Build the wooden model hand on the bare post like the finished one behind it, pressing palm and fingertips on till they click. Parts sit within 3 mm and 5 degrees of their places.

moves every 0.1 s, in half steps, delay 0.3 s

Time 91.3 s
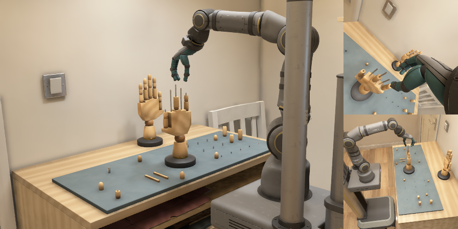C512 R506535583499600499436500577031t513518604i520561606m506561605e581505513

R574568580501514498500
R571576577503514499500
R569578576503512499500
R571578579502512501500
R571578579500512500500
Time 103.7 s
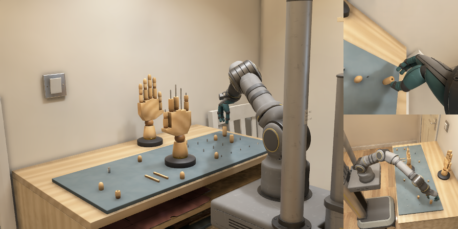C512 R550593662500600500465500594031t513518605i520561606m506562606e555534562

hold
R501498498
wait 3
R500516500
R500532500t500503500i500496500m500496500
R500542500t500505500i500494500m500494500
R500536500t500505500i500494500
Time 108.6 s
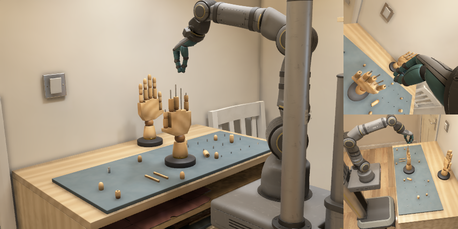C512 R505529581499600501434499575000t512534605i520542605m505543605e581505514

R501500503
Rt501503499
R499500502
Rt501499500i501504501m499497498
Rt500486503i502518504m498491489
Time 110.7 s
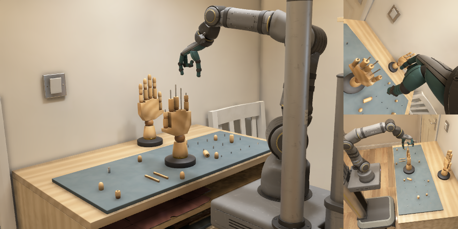C512 R514533587502600508422496563037t513505605i513573605m505537562e588506514

R524614517520460492500t500501500i500498500e547520522
R518620510520460492500t500504500e541520529
R514620509520462492500e535520533
R511616506520464492500t500502500i500498500
R509612505517466493500t500506499i500493499m500500499
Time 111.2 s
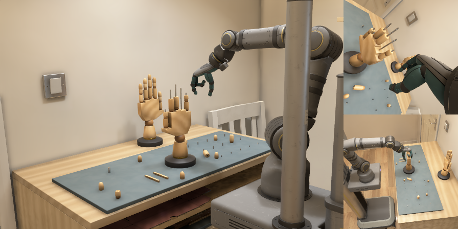C512 R523553594502597525406493535026t513512605i513564605m505537562e599509517

R508608503517468493500t500501500i499500500m500500501
R506608502515468492500t500501500i500501500m500500501
R502602501515470494500m500500501
R500588500512474496500
R500566500509482497500
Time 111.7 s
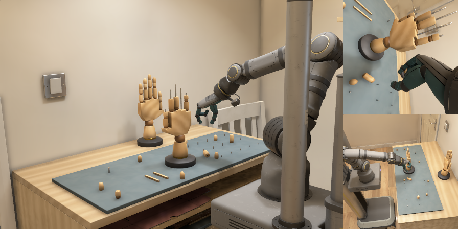C512 R526580596498592539400496506016t513519604i513558605m505536562e606514526

R500538500505490497500
hold
hold
hold
R502516501501500498500
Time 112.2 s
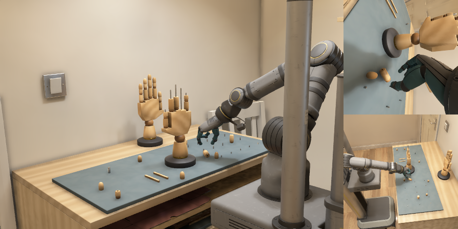C512 R526598596494588546401500487018t513518605i513561605m505536563e609520536

R502534501501498498500
R500546500
R500544500
R500528500
hold
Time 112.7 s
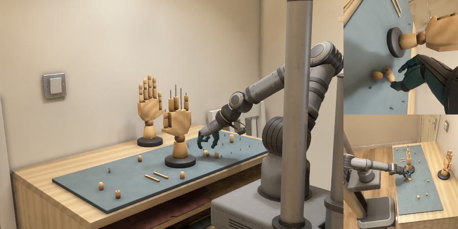C512 R527602596494588547401501486018t513518605i513561605m505536563e609520538

hold
Rt500504500i500498500
Rt500506500i500496500
Ri500496500
Rt500505500i500496500
Rt500504500i500496500
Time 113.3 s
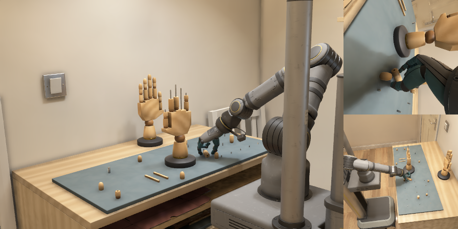C512 R527607596494588547401501486018t513518605i513561605m505536563e608522541

Rt500504500i500496500
Rt500505500i500495500
Rt499505500i500495500
Rt500503499i500497499m500500499
Rt500506498i501494498m500500498
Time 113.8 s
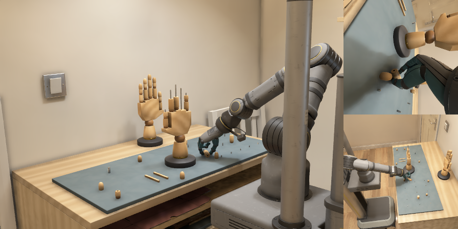C512 R527607596494588547401501486007t513526605i513555605m505536563e608522541

R499502502t501508497i501492497m500500497
Rt501510497i501491498
Rm500500497
hold
Rm500500497
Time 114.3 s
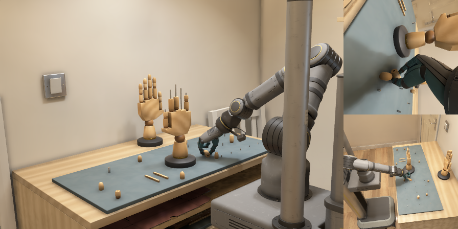C512 R527607596494588547401501486005t513527605i513553605m505537561e608522541

hold
hold
Rm500500497
hold
R499502504
Rm500501498
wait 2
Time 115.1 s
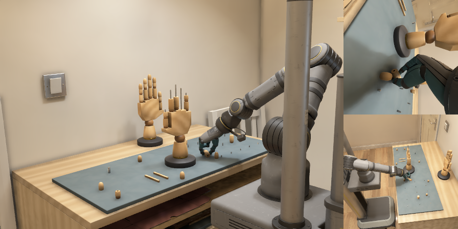C512 R527607596494588547401501486005t513528605i513553606m506537555e608522541

R499488504491504503500
R499472504481508506500
R498454506472512509500
R501444504465516511500
R504442506462518513500
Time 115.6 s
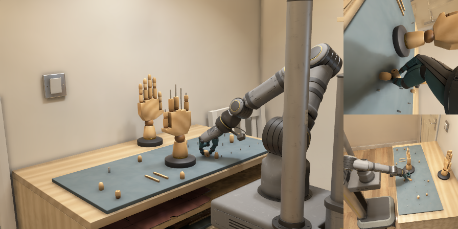C512 R527606596494590544401499488005t513528605i513553606m506538553e608522541

R507446504460518512500
R514456503460516512500
R519468500460516512500
R525478500460518512500
R528486499460518512500
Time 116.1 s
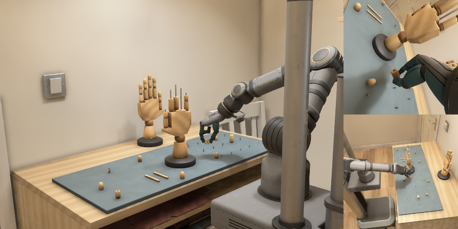C512 R527594596489598518401489502005t513528605i513553606m506538553e612524540

R532492498459518514500
R535496497459518514500
R537498496460518512500
R535500495460518512500
R535502495460516512500
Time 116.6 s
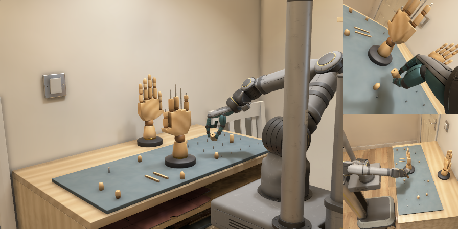C512 R533590595480597489404482520005t513528605i513553606m506538553e616528540

R537504496458516511500
R537504496458516511500
R535506495460518512500
R533510496460518512500
R531516496460518512500
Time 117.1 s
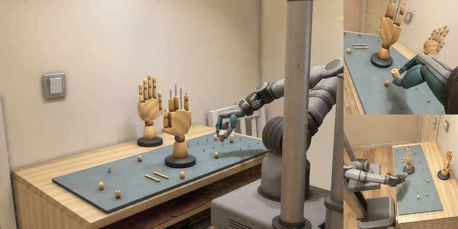C512 R542590593468587463410483539005t513528605i513553606m506538553e621532539

R527524496460518512500
R522530499460518512500
R513540500460516512500
R506546502461516510500
R502544501468514508500
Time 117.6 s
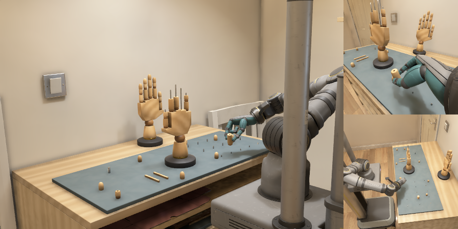C512 R548592591453568444418489556005t513528605i513553606m506538553e625537538

R502534501477512507500
R500520500486506504500
hold
hold
R499500502
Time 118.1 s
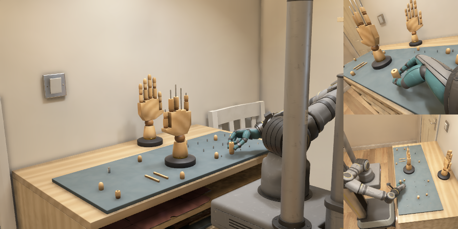C512 R550601590442548435425499566005t513528605i513553606m506538553e627545542

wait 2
R500506500501500503500
R500512500500500506500
R502514501
R500512500t501506498i501493498
R500508500t500502499i500498499
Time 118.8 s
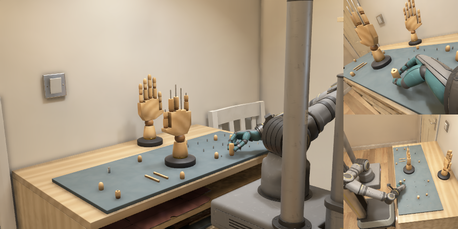C512 R550602591441547434425499567005t513528605i513553606m506538553e628547542

Rt500499500i500501500
Rt500499500i500502500
R499500502t500498500i500502500
Rt500498500i500502500
Rt500494500i500505500m500500501
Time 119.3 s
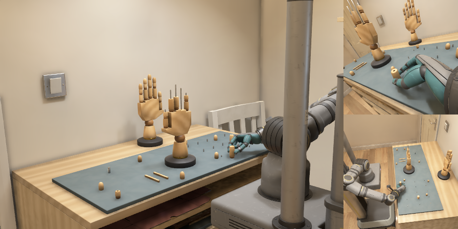C512 R550604590440545434425498567007t513526604i513554606m506538553e628549543

Rt500492500i500506500m500499504
Rm500500505
Rm500500505
Rt500499500m500500505
hold
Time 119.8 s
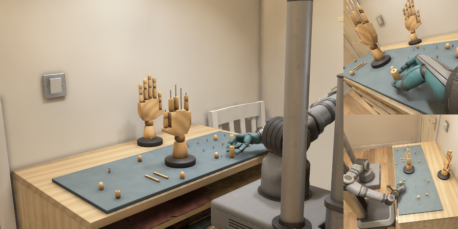C512 R550604591440545434425498567016t513520605i513560606m506537555e628549543

Rm500499503
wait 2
R497490501508496496500
R497480501517492493500
R496470499525486487500
R496462499530484485500
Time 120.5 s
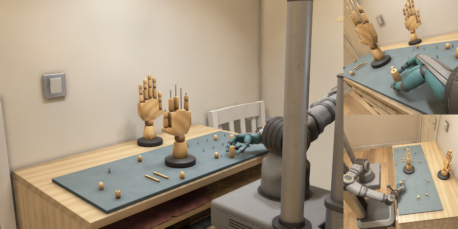C512 R550604591440545434425498567019t512518605i513562606m506536562e628549543

R496458499533482484500
R496456499535482484500e480448483
R496458499535482484500
R494460498535482484500
R495468496535482484500
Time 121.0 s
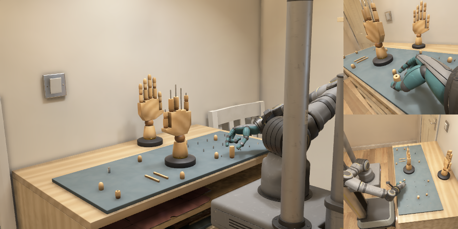C512 R550598591451562439419493558019t512518605i513562606m506536562e626542541

R495478496534482482500
R493488496534482482500
R493492496534482482500
R493494496535482484500
R493496496535482484500
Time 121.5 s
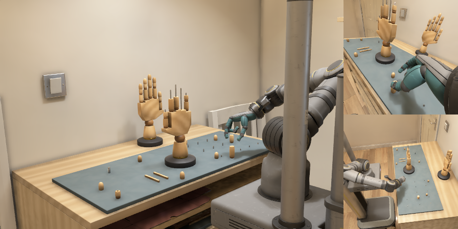C512 R550590590469583454410490543019t512518605i513562606m506536562e622532536

R495498496535482484500
R495502496535482484500
R495506496535482484500
R495510496533484484500
R497512497528486486500
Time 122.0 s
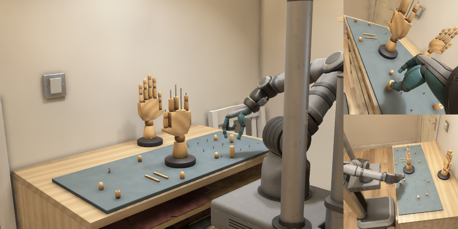C512 R549590590486596475404493528019t512518605i513562606m506536562e619526532

R499512497520490490500
R498508499513494494500
hold
hold
hold
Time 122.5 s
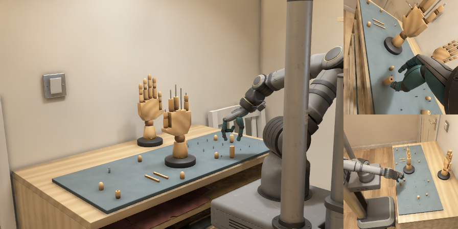C512 R549592590499600499401499514019t512518605i513562606m506536562e617522527

Rt500499500i500501500m500500501
Rt500493501i501508501m499501510
Rt500483501i503518501m498513530
Rt500476500i505521500m499532540
Rt500478498i505518498m500549532
Ri505511497m501539514
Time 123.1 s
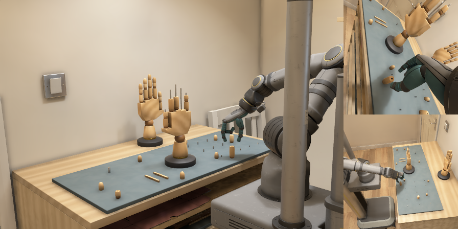C512 R549592590500600501401500514024t512514605i513566606m505536568e617522527

Rm501525502
Rm501511499
hold
Rt500504501i500501500m500499500
Rt500511501i500495500m500491500
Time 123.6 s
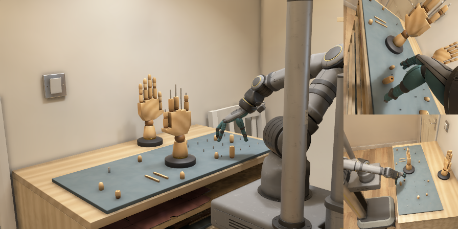C512 R549592590500600501401500514081t512490603i520586605m505586605e617522527

Rt500516501i500490500m500488500
Rt500513500i500490499m500488500
Rt500511500i500491499m500488500
Rt500512500i500489500m500488500
Rt500507500i500487500m500488500
Rt500506500i500493500m500495500
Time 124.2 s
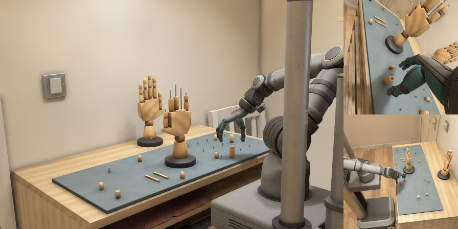C512 R549592590500600501401500514060t513504605i520576606m505578605e617522527

Rt500504500i500495500m500495500
Ri500497500m500497500
Rt500499500i500499500m500499500
Rt501504499i500497499m500497499
Rt501500500i501500500m501500500
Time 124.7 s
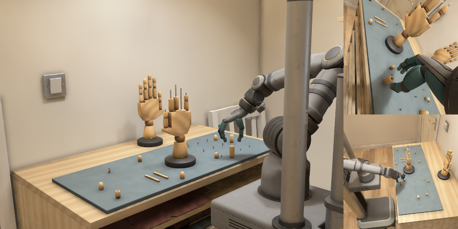C512 R549592590500600501401500514035t512515605i520563605m505563605e617522527

Rt500504500i500498500m500498500
Rt500507499i500497500m500497500
Rt499500500i500501500m500500501
Rt500498500i500501500m500501500
hold
R499502502
R500512500
R500528500t500501500m500499500
R500538500t500504500i500496500m500496500
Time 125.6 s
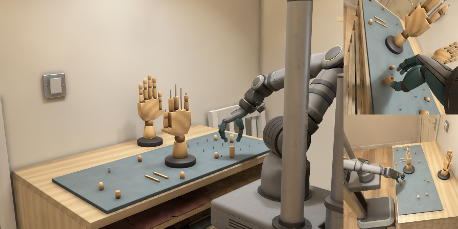C512 R549592590500600501401500514030t513518604i520561605m505561605e617522527

R499538502
R500528500498500499500t500504500i500496500m500496500
Rt500504500i500496500m500496500
Ri500496500m500496500
Rt500503500i500496500m500495500
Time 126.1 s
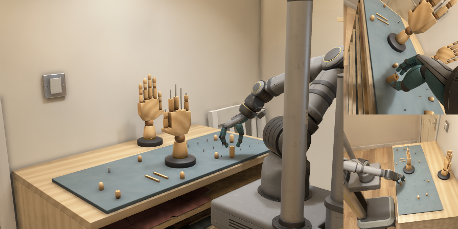C512 R549599590500600500401500514024t513521604i520557605m505558605e617524530

Rt500503500i500496500m500495500
Rt500503500i500496500m500495500
R497500501t500502500i500495500m500495500
Ri500499500m500499500
Rt500506498i499499499m500499499
